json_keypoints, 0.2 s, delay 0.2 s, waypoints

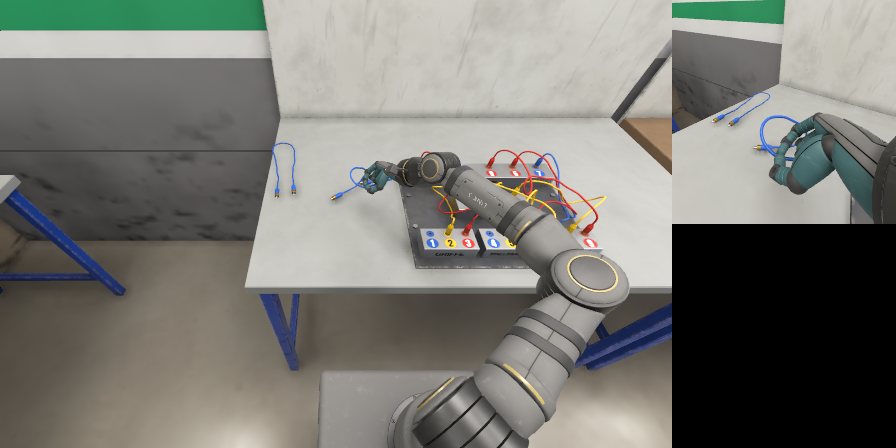R 601 83 103, -8 62 -78, 99 14 1, 0, tips 15 31 91, 17 42 92, 6 38 53. Base. Head 0 50. Camera 17 158 652, 64 0 -77, 0 -100 0
{"arm": {"points": [611.1, 9.1, 196.9, 591.4, 81.5, 102.8, 611.2, 84.3, 102.9], "thumb": [15.1, 31.1, 90.8], "index": [17.2, 42.2, 91.8], "middle": [5.6, 37.8, 52.8]}, "base": [0.0, 0.0, 0.000], "head": [0.001, 0.873]}

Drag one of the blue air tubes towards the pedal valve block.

{"arm": {"points": [526.4, -13.2, 116.6, 502.0, 56.6, 21.6, 521.7, 60.6, 21.5], "thumb": [16.1, 41.1, 84.8], "index": [18.2, 32.2, 84.8], "middle": [5.6, 37.8, 52.7]}, "base": [0.1, 0.0, 0.000]}
